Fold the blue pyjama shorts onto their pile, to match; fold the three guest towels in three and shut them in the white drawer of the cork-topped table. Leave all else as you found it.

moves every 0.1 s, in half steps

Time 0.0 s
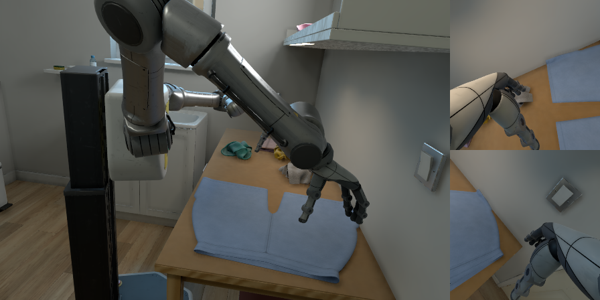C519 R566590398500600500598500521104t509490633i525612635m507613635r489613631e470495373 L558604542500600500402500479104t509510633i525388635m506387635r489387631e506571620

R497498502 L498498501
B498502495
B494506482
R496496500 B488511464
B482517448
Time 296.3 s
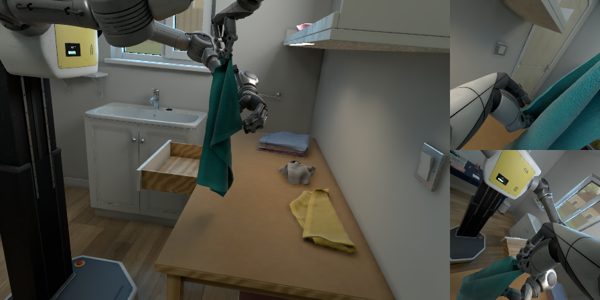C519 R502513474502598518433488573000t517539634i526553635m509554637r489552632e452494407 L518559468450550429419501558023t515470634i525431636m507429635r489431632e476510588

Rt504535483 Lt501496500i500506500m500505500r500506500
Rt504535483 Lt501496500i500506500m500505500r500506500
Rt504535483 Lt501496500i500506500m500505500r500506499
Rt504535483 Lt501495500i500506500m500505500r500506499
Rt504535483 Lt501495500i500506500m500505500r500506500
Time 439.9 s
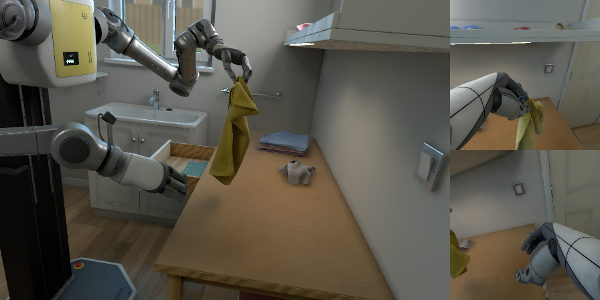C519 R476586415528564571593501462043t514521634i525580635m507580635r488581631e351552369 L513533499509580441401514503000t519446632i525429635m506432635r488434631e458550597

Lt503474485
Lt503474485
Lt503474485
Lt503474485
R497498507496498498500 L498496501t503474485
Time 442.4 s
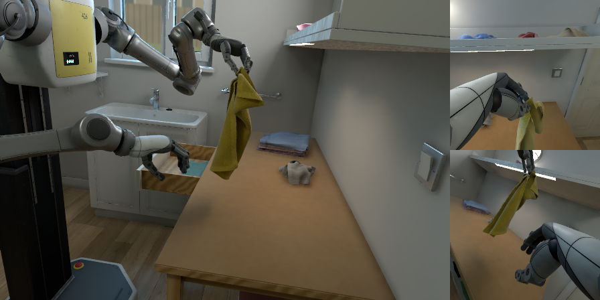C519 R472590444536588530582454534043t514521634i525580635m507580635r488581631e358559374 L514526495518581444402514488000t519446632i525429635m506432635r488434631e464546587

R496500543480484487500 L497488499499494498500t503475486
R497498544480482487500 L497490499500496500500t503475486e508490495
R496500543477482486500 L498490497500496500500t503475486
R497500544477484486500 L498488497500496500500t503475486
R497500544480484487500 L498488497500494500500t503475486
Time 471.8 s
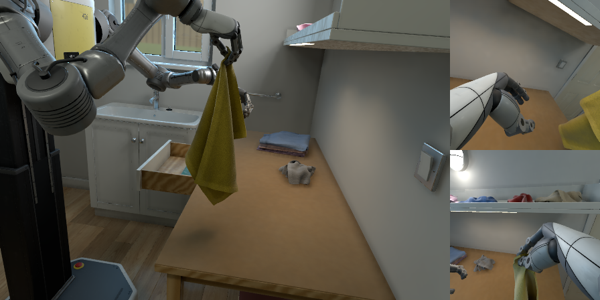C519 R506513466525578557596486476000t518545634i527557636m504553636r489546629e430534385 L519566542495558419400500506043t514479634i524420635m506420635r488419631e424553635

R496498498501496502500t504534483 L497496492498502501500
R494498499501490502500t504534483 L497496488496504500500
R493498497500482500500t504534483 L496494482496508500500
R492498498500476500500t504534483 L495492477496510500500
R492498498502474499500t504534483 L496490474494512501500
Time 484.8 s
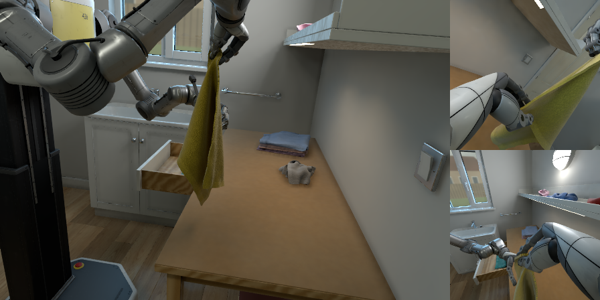C519 R497513467459577548563486577000t518545634i527557636m504552636r489546629e437525388 L496565487482531407402500519016t516467634i525435636m506435635r489434631e421581599

Rt504533483 Lt501496500i500506500m500505500r500505500
Rt504533483 Lt501496500i500506500m500505500r500505500
Rt504533483 Lt501496501i500506500m500505500r500505500
Rt504533483 Li500506500m500505500r500505500
Rt504533483 Lt501495500i500507499m500505500r500506500
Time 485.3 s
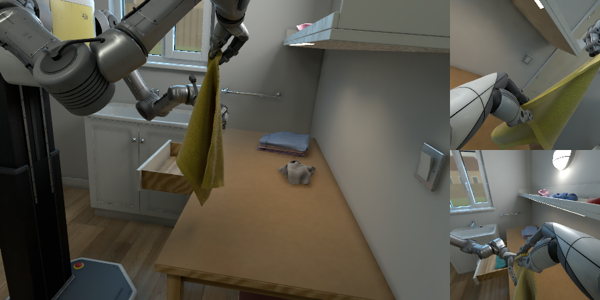C519 R497513467459577548563486577000t518545634i527557636m504552636r489546629e437525388 L496565487482531407402500519002t516462635i525444636m506443636r489442632e421581599

Rt504533483 Lt501493500m500506500r500506500
Rt504533483 Lt501493499m500505499r500505500
Rt504533483 Lt501494499m500502499
Rt504533483 Lt502480493i497511495m500506496
Rt504533483 Lt504468486i495518492m499510494
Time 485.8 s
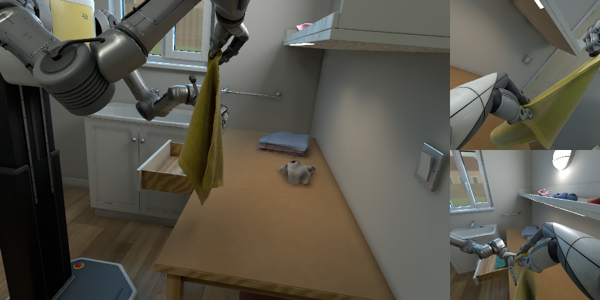C519 R497513467459577548563486577000t518545634i527557636m504552636r489546629e437525388 L496565487482531407402500519000t517460635i526446636m507445636r489448632e421581599

Rt504533483 Lt505462482i494521490m499512494
Rt504533483 Lt505463482m499512494
Rt504533483 Lt505463482
Rt504533483 Lt505463482
Rt504533483 Lt505463482
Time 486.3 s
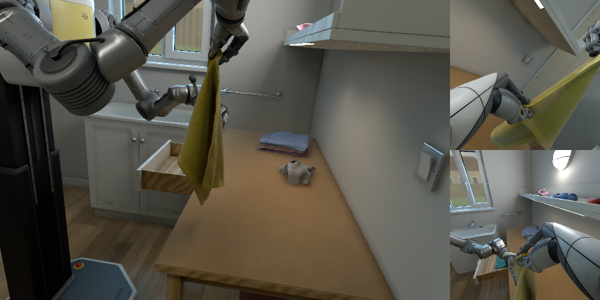C519 R497513467459577548563486577000t518545634i527557636m504552636r489546629e437525388 L496565487482531407402500519000t517459635i526446636m504447635r489449632e421581599

Rt504533483 Lt505464482
Rt504533483 Lt505464482
Rt504533483 Lt505464482
Rt504533483 Lt505464482
Rt504533483 Lt505464482
Rt504533483 Lt505464482
Rt504533483 Lt505464482
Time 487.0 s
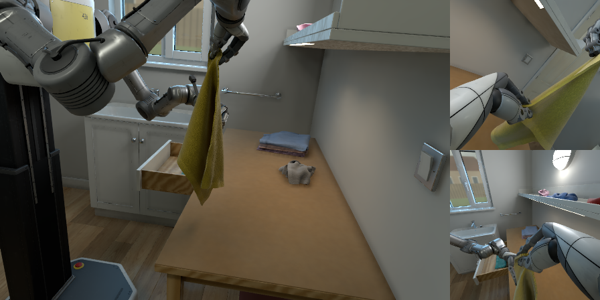C519 R497513467459577548563486577000t518545634i527557636m504552636r489546629e437525388 L496565487482531407402500519000t517458635i526446636m504448635r489449632e421581599

Rt504533483 Lt505464482
Rt504533483 Lt505464482
Rt504533483 Lt505464482
Rt504533483 Lt505464482
Rt504533483 Lt505464482
Rt504533483 Lt505464482
Rt504533483 Lt505464482
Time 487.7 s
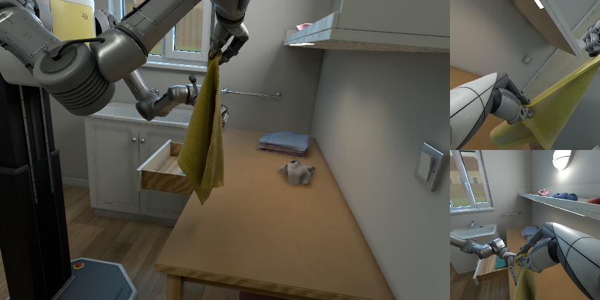C519 R497513467459577548563486577000t518545634i527557636m504552636r489546629e437525388 L496565487482531407402500519000t517458635i526446636m504448635r489449632e421581599

Rt504533483 Lt505464482
R497500499500502500500t504533483 L500496504503500501500t505464482
R497500499500508500500t504533483 L503492512507500500500t505464482
R499504498501514502500t504533483 L508484521512500497500t505464482
R501506497501522502500t504533483 L512478530518500496500t505464482
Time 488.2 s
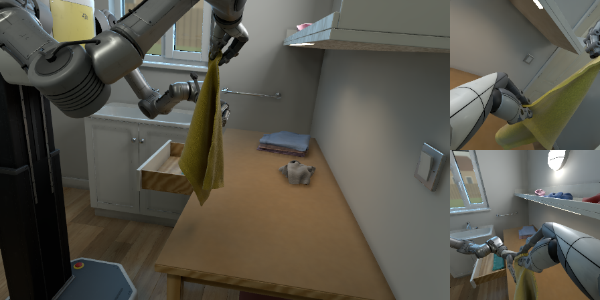C519 R497514467461577551568486572000t518545634i527557636m504552636r489546629e436526387 L497564489482536409402500519000t517458635i526446636m504448635r489449632e423579601

R501510494502528503500t504533483 L515474535521498496500t505464482
R501510494501530502500t504533483 L517472534523498495500t505464482
R501512494502528503500t504533483 L517470532523500495500t505464482
R502510496502528503500t504533483 L517468532524500497500t505464482
R504512495502528503500t504533483 L517468532524500497500t505464482
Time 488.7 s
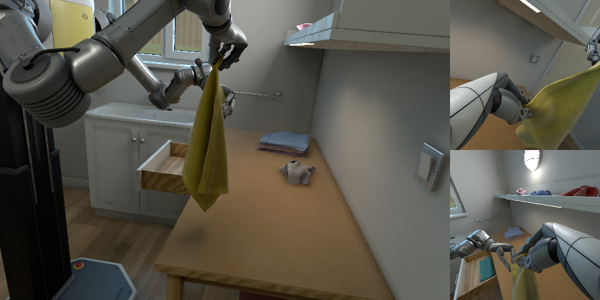C519 R499517466473575561584488552000t518546634i527557636m504552636r489546629e429529382 L502558498485555418402499518000t517458635i526446636m504448635r489449632e433569608

R504512495499530503500t504533483 L516468530523500495500t505464482
R502512496499530503500t504533483 L514468526523500495500t505464482
R502512496502530503500t504533483 L515466524523498495500t505464482
R504514495504528502500t504533483 L514464522525498494500t505464482
R506514494504526502500t504533483 L515464521526498493500t505464482e549440510
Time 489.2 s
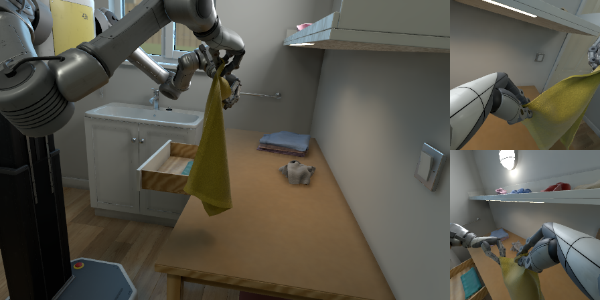C519 R501521465488573567595489529000t518545634i527557636m504552636r489546629e423533378 L507550505489571431401501517000t517458635i526446636m504448635r489449632e444557612

R507514496502526503500t504533483 L514464519526498493500t505464482
R505516497502526503500t504533483 L513464518526496493500t505464482
R505516497503526501500t504533483 L513462518528496492500t505464482
R506516494503526501500t504533483 L512460516530496491500t505464482
R507516493504526502500t504533483 L511458514530496491500t505464482
